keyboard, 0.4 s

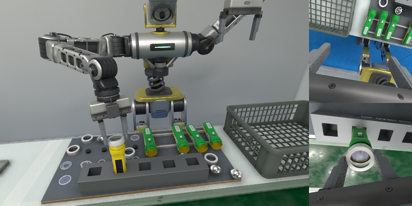R -125 325 433, 8 98 -17, 90 0 44, 51. L 297 68 671, 0 100 0, -99 0 -12, 110. Base. Camera 520, -1 44 90, 100 2 0

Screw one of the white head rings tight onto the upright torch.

R> d3 f3 s4 i7 j3 x2
